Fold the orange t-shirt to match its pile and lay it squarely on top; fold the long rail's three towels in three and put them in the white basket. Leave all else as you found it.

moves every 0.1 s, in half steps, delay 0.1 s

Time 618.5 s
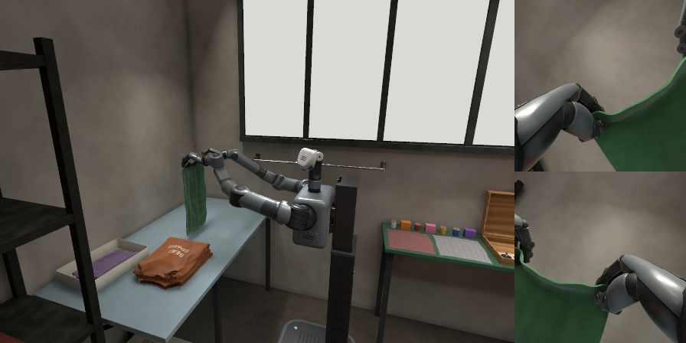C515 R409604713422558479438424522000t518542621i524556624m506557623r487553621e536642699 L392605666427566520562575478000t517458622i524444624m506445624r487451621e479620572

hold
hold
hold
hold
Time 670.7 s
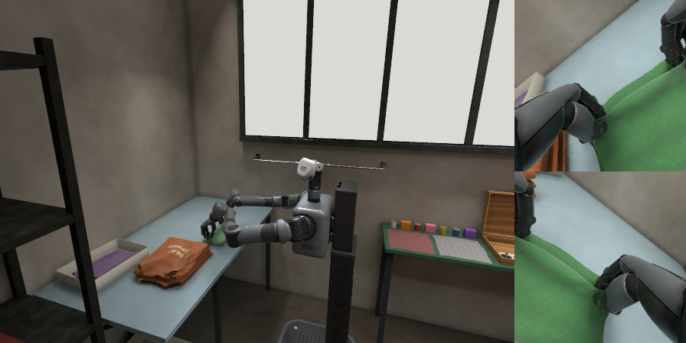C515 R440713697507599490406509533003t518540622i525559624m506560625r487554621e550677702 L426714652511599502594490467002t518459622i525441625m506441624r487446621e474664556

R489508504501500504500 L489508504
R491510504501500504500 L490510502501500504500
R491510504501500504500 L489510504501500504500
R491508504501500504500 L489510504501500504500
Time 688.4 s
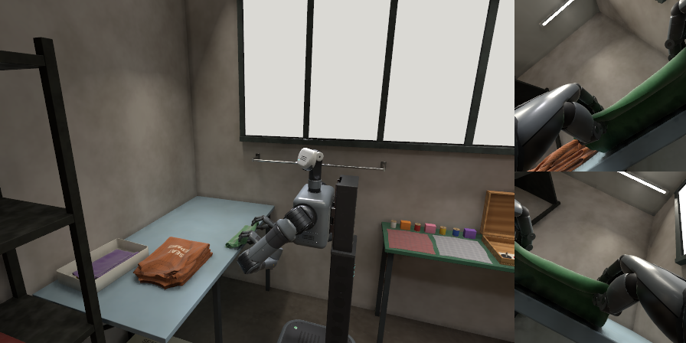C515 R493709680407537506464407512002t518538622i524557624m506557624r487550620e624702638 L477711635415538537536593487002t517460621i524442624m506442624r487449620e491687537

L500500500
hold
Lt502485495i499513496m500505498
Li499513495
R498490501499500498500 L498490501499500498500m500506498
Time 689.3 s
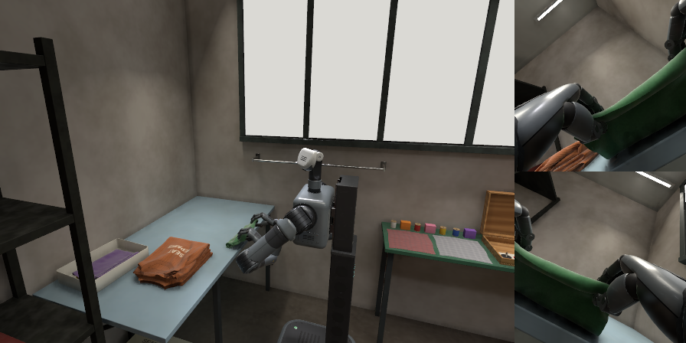C515 R491702680410543504458410515002t518538622i524557624m506557624r487550620e625701642 L475704636418544536542590485001t517461622i524442625m506443624r487450619e489684535

R478446504495500487500 L477446502495500487500e480474488
R475446501495500487500 L474444499496500489500e479470489
R471446498495502487500 L471446496496500489500e481470484
R467448493498502488500 L467448493496500489500e483470479
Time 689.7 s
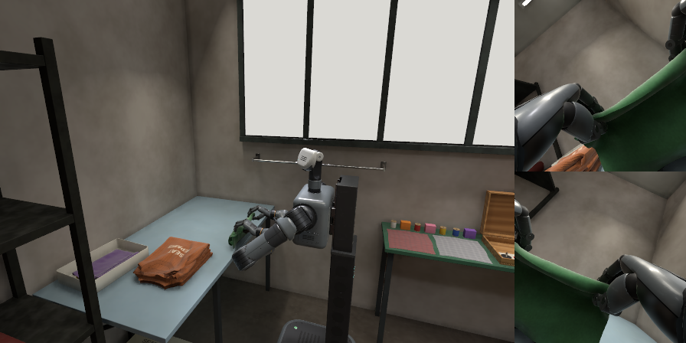C515 R486692680414551503450415518002t518538622i524557624m506557624r487550620e624701651 L470694636422552535549585482001t517461622i524443625m506443624r487450619e485680533

R466450489498502490500 L465450488498500488500m500506498e484470476
R467452487496502491500 L465452486498502490500e485468472
R466452485496500489500 L465452486496502491500
R468452482498500488500 L466452483496500489500t502483493
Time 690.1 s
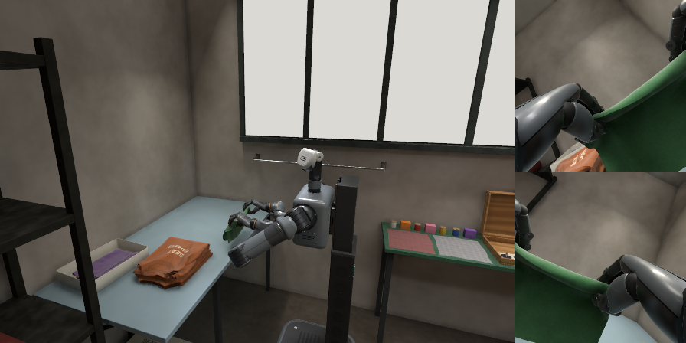C515 R479681678418558502444420521002t518538622i524557624m506557624r487550620e616702662 L463683633427560534556580479001t517461622i524443625m506443624r487450619e482673527

R471454481496502489500t502517494 L467454481496502489500m500506497
R474452476496504489500 L467452476496502491500
R474452471496504489500 L467452474496502489500e493458464
R474454471496502489500 L468454472496504489500e496454461
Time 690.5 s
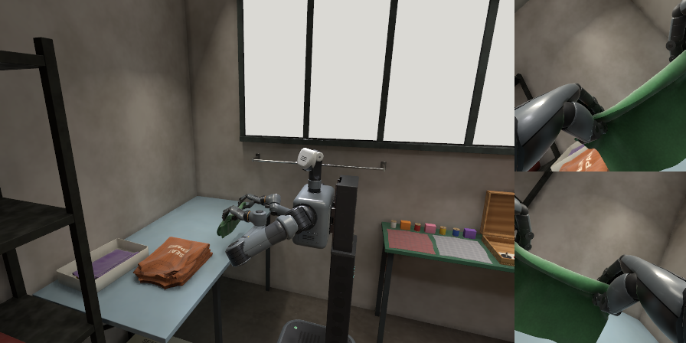C515 R472671673424565502438426525002t518538622i524557624m506557624r487550620e604702673 L455673629433567533563574476001t517461622i524443625m506444624r487450619e480666520

R473456470496502489500m500494498 L470456471496504489500e499456458
R477460468498504488500 L471460470496504489500
R482464469498504488500 L473464470496502491500
R486470473496502491500 L479472474497502493500
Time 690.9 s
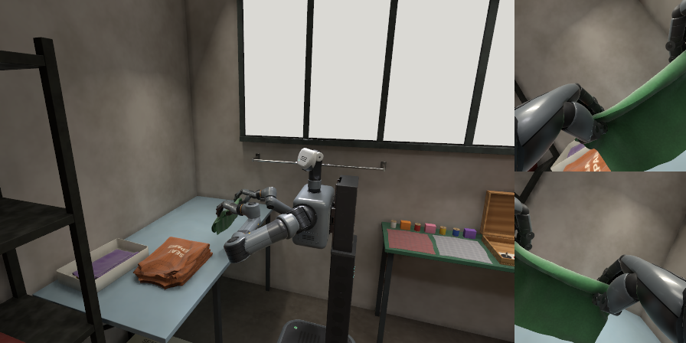C515 R467662666430571502432432529002t518538623i524557624m506557625r487550620e587702679 L449664623441574533568568471001t517461622i524443625m506444624r487450619e480656511

R488478481498502494500i499487495 L486478480498502494500
R494488490 L494488490
R499494496499500498500 L499496496499500498500
hold
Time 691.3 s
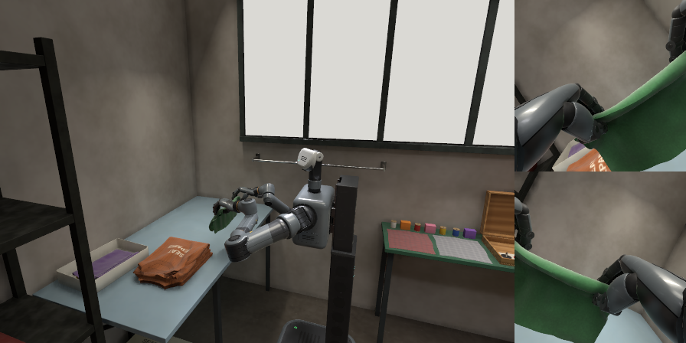C515 R465659662433574502430436531002t518538623i524557624m506557625r487550620e576700680 L446661619444576532570565470001t517461622i524443625m506444624r487450619e481652506

hold
Rt502518493
hold
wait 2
B500500503
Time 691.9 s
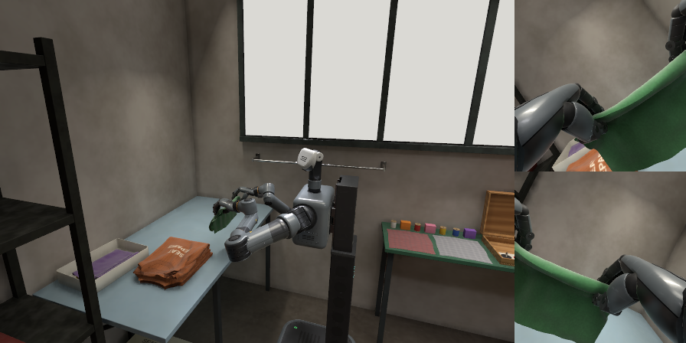C515 R465659662433574501430436531002t517538623i524557624m506557625r487550620e576700680 L446661619444576532570564470001t517461622i524443625m506444624r487450619e481652506

B500500510
B500500518
L499498498 B500500525
L499498496 B500500530
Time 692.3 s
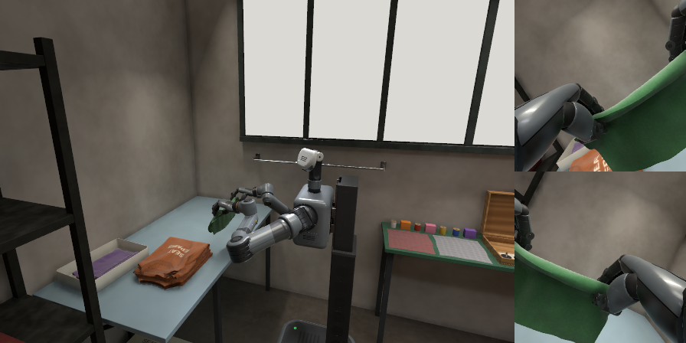C515 R462659658433574499429436528002t517538623i524557624m506557625r487550620e573700680 L445661614443576530571564472001t517461622i524443625m506444624r487450619e483652504

R499500498 B500500537
B500500543
B500500549
B500500553
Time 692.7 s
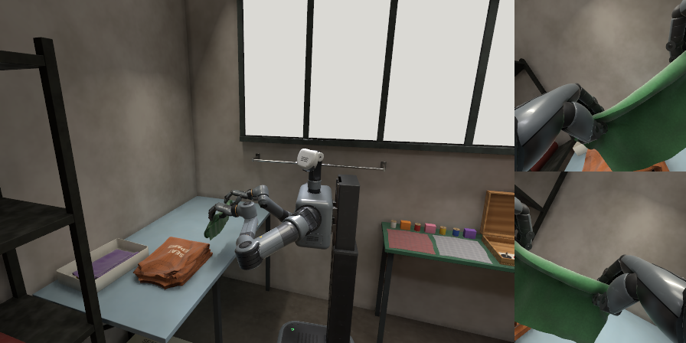C515 R454659643434574491426436519002t518538623i524557624m506557625r487550620e563700678 L442660597440576523574564481001t517461622i524443625m506444624r487450619e492652493

L501500497 B500500558
L501500497 B500500563
Lt503482493 B500500567
R501498497 B500500571
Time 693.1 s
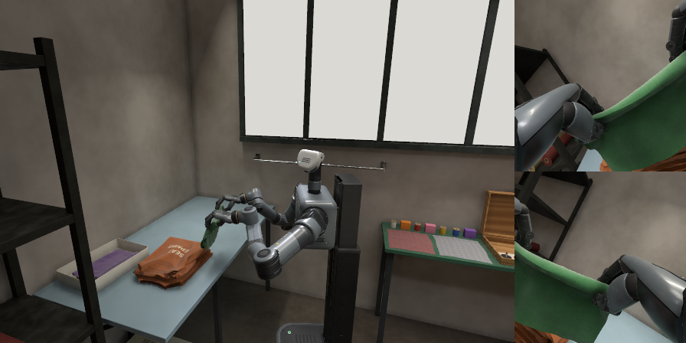C515 R445659618436574479423436505002t518538623i524557624m506556624r487550620e546700673 L442661571437576512576564495001t516461622i524444625m506444624r487450619e510652478

B500500576
B500500579
B500500580
B500500582
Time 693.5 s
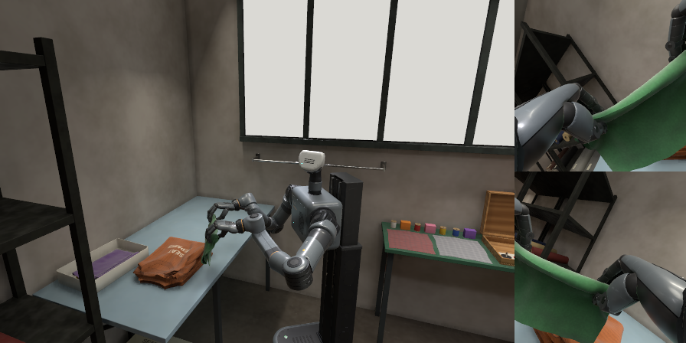C515 R441659585443574465424436488002t518538623i524557625m506556624r487550620e527700662 L449661539436576497576564513001t516461622i524444625m506444624r487450619e536652464

B500500583
B500500584
B500500584
B500500583
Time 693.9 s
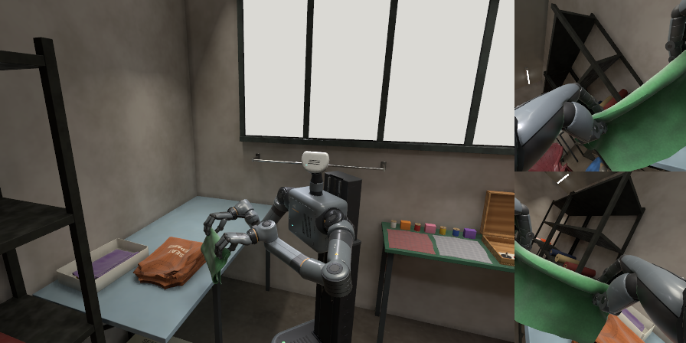C515 R445659549454574451430436469002t518538623i524557625m506556624r487550620e509700645 L465661506439576481570564531001t516461622i524444625m506444624r487450619e567652456

B500500582
R501500502 B500500581
B500500579
B500500576
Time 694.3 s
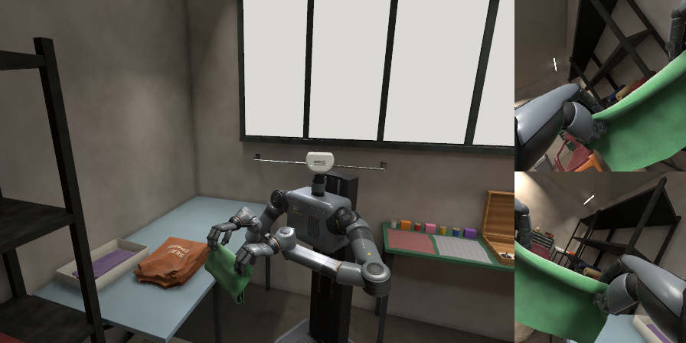C515 R458659516467574441440436452002t518538623i524557625m506556624r487550620e496700625 L488661479445576466560564548001t516461622i524444625m506444624r487450619e600652456

B500500573
B500500569
B500500564
B500500560
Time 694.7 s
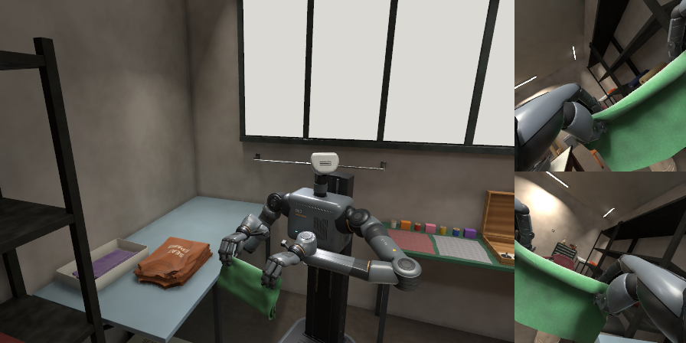C515 R476659490481574436452436440002t518538623i524557625m506556624r487550620e489700604 L513661461454576455548564560001t516461622i524444625m506444624r487450619e628652463

B500500554
B500500550
R497500503 B500500544
B500500537
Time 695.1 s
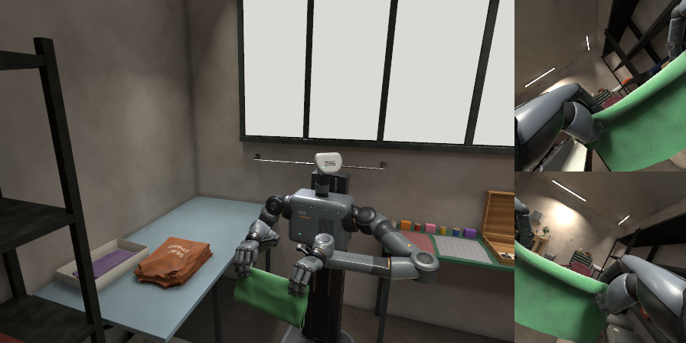C515 R493659474492574433462436433002t519538623i524557625m506556624r487550620e487700588 L534661451462576448538564567001t515461622i524444625m506444624r487450619e648652473

L498500501 B500500531
B500500524
B500500518
R496498501 L498500501 B500500511
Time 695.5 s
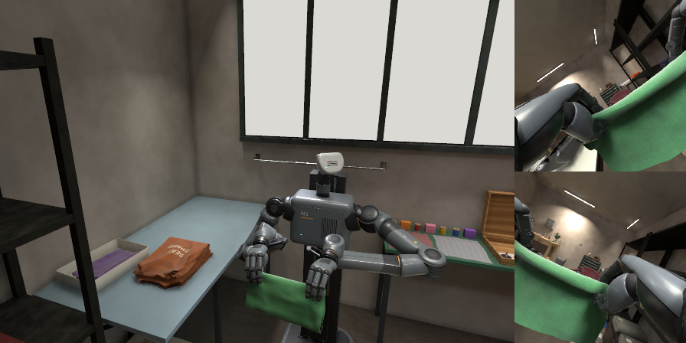C515 R503659467498574433468436430002t519538623i524557625m506556624r487550620e487700578 L546661447467576445532564570001t515461622i524444625m506443624r487450619e658652479

B501500505
B507500500
R498500501 B519500499
B532500499
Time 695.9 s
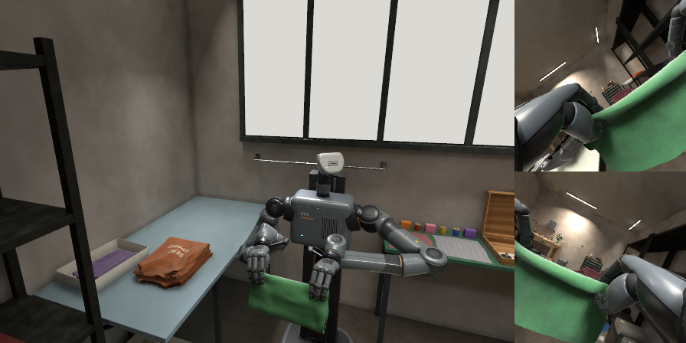C515 R504658464498574433469436430002t519538623i524557625m506556624r487550620e487700575 L547660446468576444531565570001t515461622i524444625m506443624r487450619e660652480

B544500500
B553500500
B558500499
B558500499
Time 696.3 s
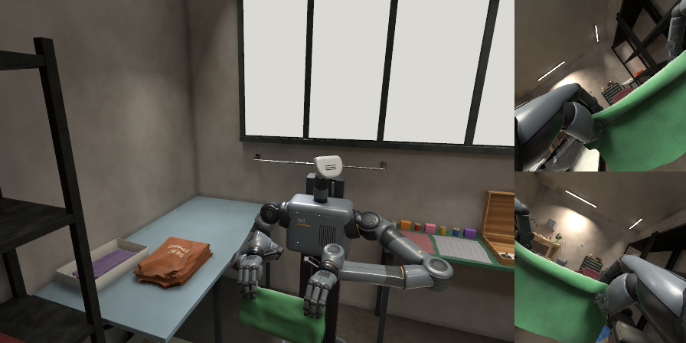C515 R495659441498574433469436430002t519538623i524557625m506556624r487550620e478700552 L538661422468576444531564570001t515461622i524444625m506443624r487450619e651652457

B557500499
B550500500
B542500500
B530500500
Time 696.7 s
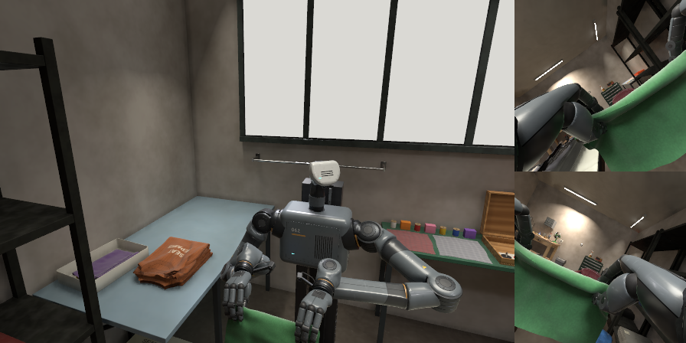C515 R487659422498574433469436430002t519538623i524557625m506556624r487550620e471700535 L530661403468577444531564570001t515461622i524444625m506443624r487450619e644652439

B517500500
B505500498
B501500494
B504500487
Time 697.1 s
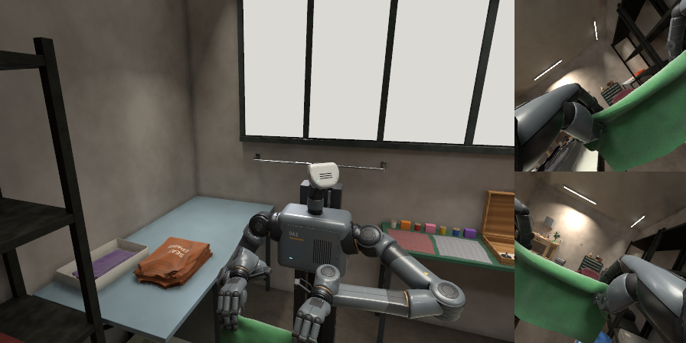C515 R485659416498574433469436430002t519538623i524557625m506556624r487550620e468700527 L528661397467576444531564570001t515461622i524444625m506443624r487450619e641652431

L499500498 B507500479
B510499472
R496502500 B513499466
B515499462
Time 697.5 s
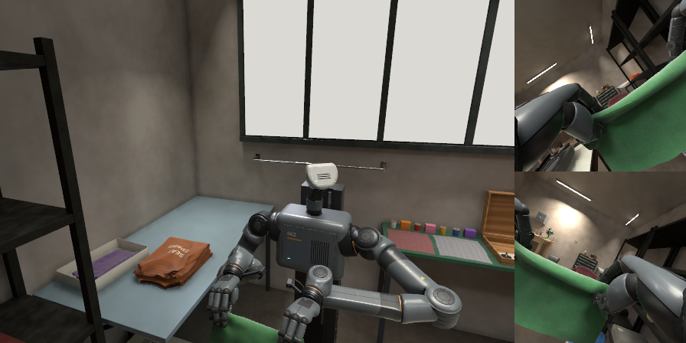C515 R475659419493574433464436432002t519538623i524557625m506556624r487550620e467700530 L517661397463576447536564568001t515461622i524444625m506443624r487450619e634652424

L499498503 B517499456
B519499450
B521499445
B523498440
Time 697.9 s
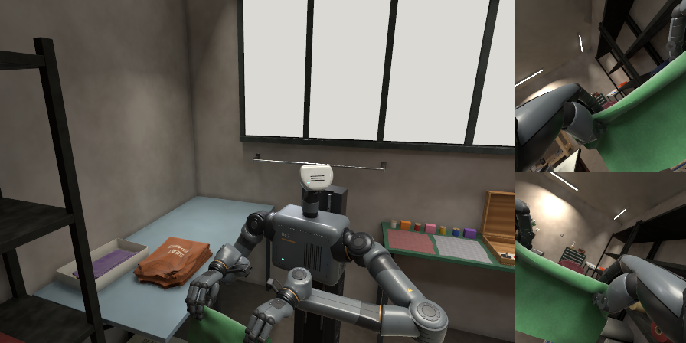C515 R454659428482574435453436439002t518538623i524557625m506556624r487550620e464700539 L491660399455576454546564561001t516461622i524444625m506444624r487450619e609652405

L498500501i499513495 B524498436
R497500503 B526498433
B527498430
B528498426
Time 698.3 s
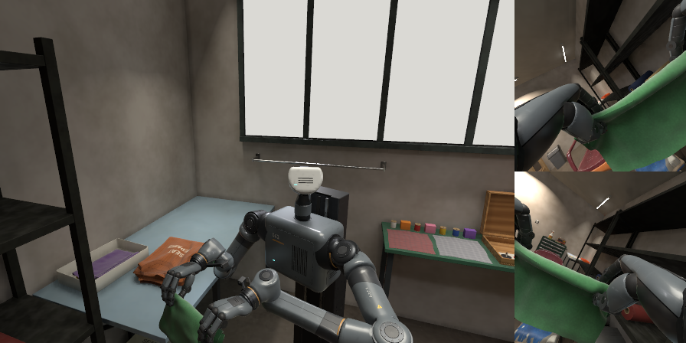C515 R431659441471574440443436449002t518538623i524557625m506556624r487550620e462700548 L463660406447576463557564551001t516461622i524444625m506444624r487450619e584652392

B530497423
B530497422
B531497420
B531497420
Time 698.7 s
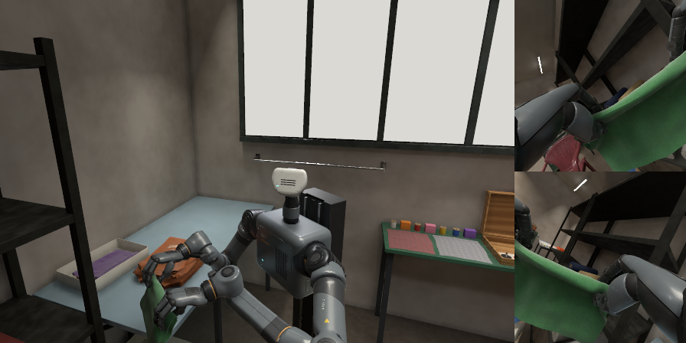C515 R406659464457574448432436464002t518538623i524557625m506556624r487550620e462700560 L428661423440576477568564536001t516461622i524443625m506444624r487450619e543652380

B531497419
B531497420
B531497420
B530497421
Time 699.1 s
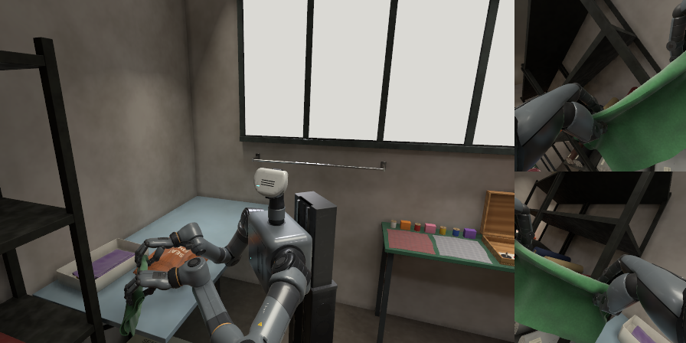C515 R387659494445574461425436482002t518538622i524557625m506556624r487550620e465700573 L398660448436576492575564518001t517461622i524443625m506444624r487450619e498652378

B529497423
B529497426
B528497429
B526497431
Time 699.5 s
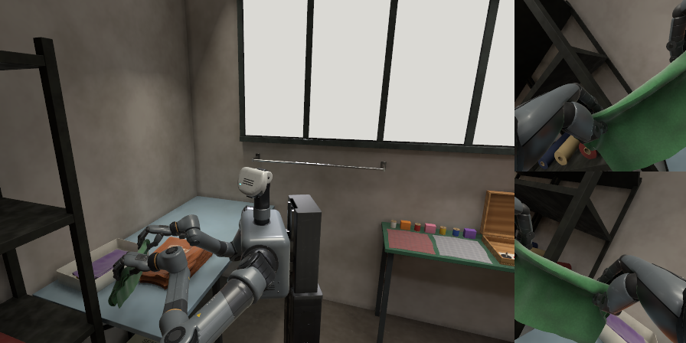C515 R377659527438574475423436501002t518538622i524557625m506556625r487550620e471700584 L376660479436576508577564499001t517461622i524443625m506444624r487450619e456652387

B524498436
B523498441
B522498444
B520498449
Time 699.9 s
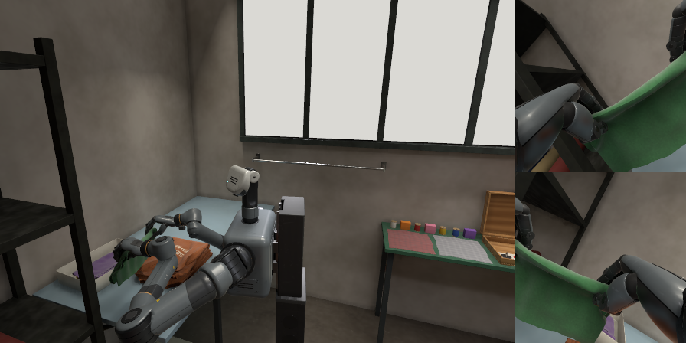C515 R374659555434574488425436516002t518538622i524557625m506556625r487550620e479700592 L364660509439576521575564484001t517461622i524443625m506444624r487450619e423652403

B518498456
R502498499 L501500497 B515498462
B512499468
R503498497 B510499472
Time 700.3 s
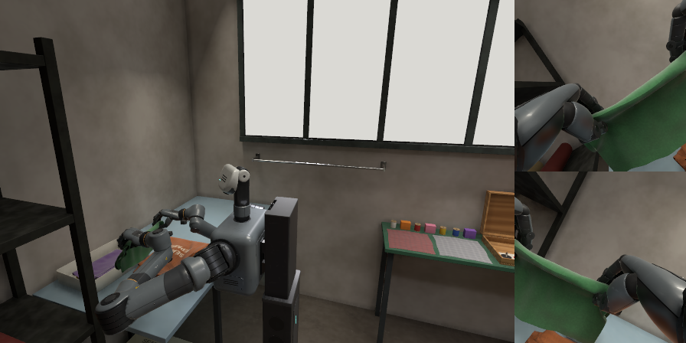C515 R375659574433574497428436527002t518538622i524556625m506556625r487550620e485700597 L359661530442576529572564474001t517461622i524443625m506444624r487450619e401652418

B508499478
B506499483
R499498498 L499498496 B503499490
R501498497 L500498496
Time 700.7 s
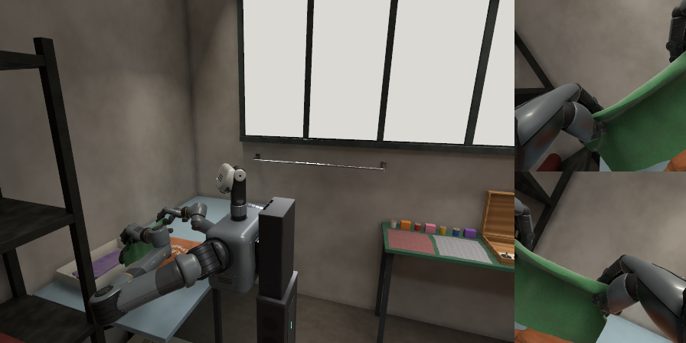C515 R376659582433574501430436531002t517538622i524556624m506556625r487550620e487700599 L357661539444576532570564469001t517461622i524443625m506444624r487450619e391652426

hold
hold
hold
hold
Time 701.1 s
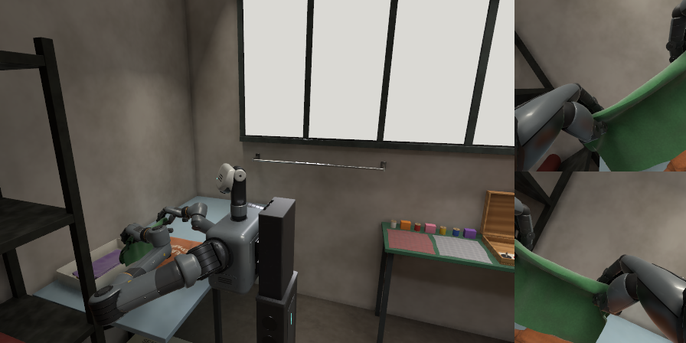C515 R377659582433574502430436531002t517538622i524556624m506556625r487550620e487700599 L358660539444576533570564469001t517461622i524443625m506444624r487450619e391652426

hold
hold
hold
hold
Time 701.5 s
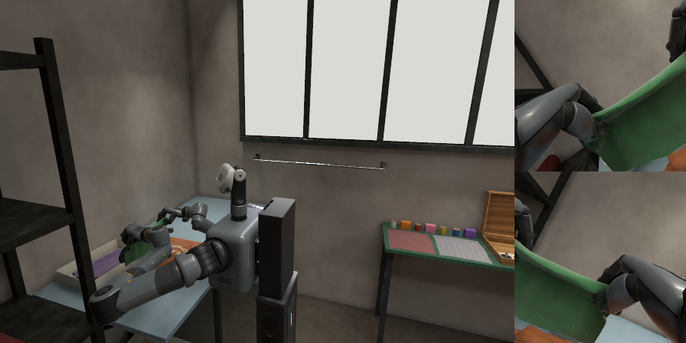C515 R377659582433574502430436531002t517538622i524556624m506556625r487550620e488700599 L358660539444576533570564469001t517461622i524443625m506444624r487450619e391652426

R500500500 L500500500 B500500500
hold
hold
hold
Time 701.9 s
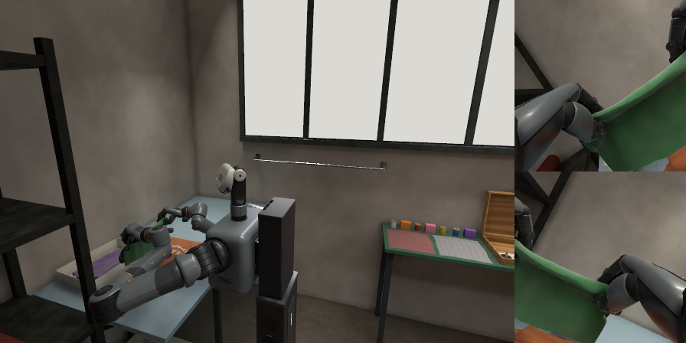C515 R377659583433574502430436531002t517538622i524556624m506556625r487550620e488700599 L358661540444576533570564469001t517461622i524443625m506444624r487450619e391652427

hold
hold
hold
hold
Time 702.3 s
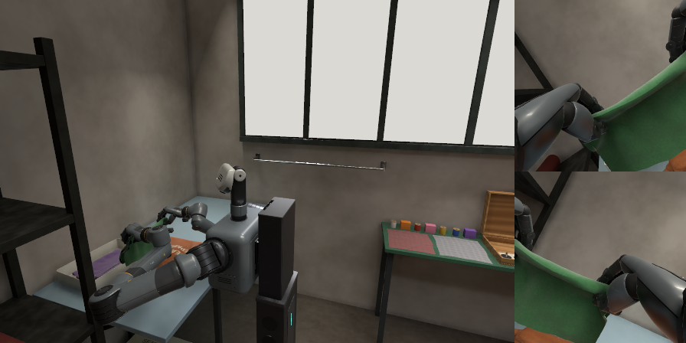C515 R377659583433574502430436531002t517538622i524556624m506556625r487550620e488700599 L358661540444576533570564469001t517461622i524443625m506444624r487450619e391652427

hold
hold
hold
hold
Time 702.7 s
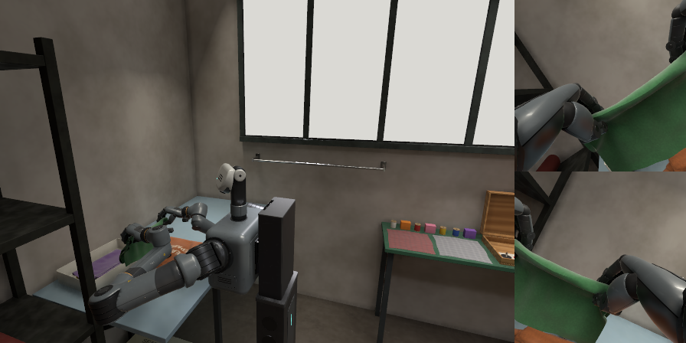C515 R377659582433574502430436531002t517538622i524556624m506556625r487550620e488700599 L358661540444576533570564469001t517461622i524443625m506444624r487450619e391652427

hold
Le504520505
Le512556508
L500500500e519578516
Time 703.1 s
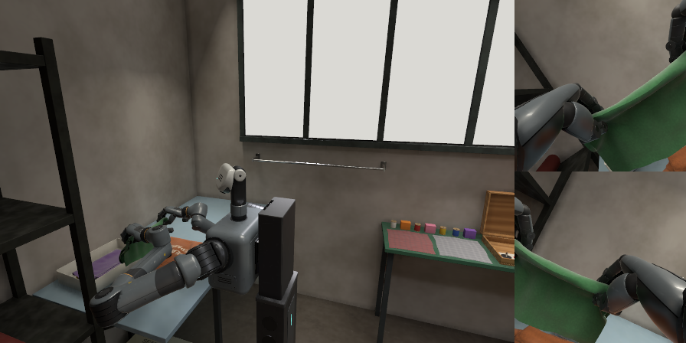C515 R377659582433574502430436531001t517538622i524556624m506556625r487550620e488700599 L358660540444576533570564469001t517461622i524443625m506444624r487450619e392654427

L500500500e526586522
Le530586527
Le536586533
Le540582538
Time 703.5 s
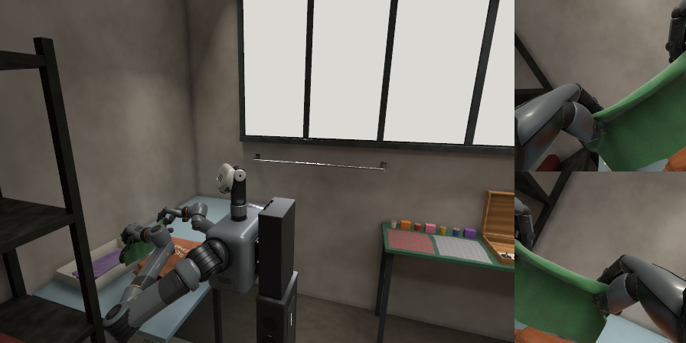C515 R377659582433574502430436531001t517538622i524556624m506556625r487550620e488700599 L358661540445577533570564469001t517461622i524443625m506444624r487450619e397672431

Le544578543
Le550574547
Le555570554
Le544548541
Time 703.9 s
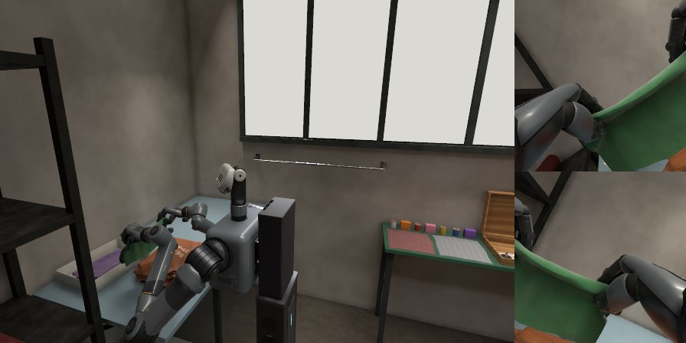C515 R377659582433574502430436531001t517538622i524556624m506556625r487550620e488700599 L358660540445577533570564469001t517461622i524443625m506444624r487450619e407689441

hold
hold
hold
hold
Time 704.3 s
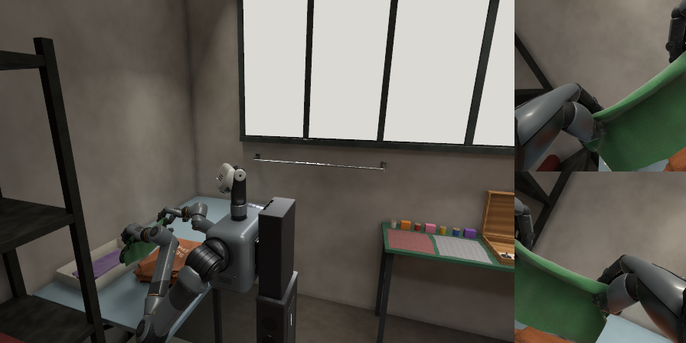C515 R377659582433574502430436531001t517538622i524556624m506556625r487550620e488700599 L358660540444576533570564469001t517461622i524443625m506444624r487450619e412695446

R491498504 L491498504
R478498509 L478498509
R465498514 L466498511
R457498516 L456498515
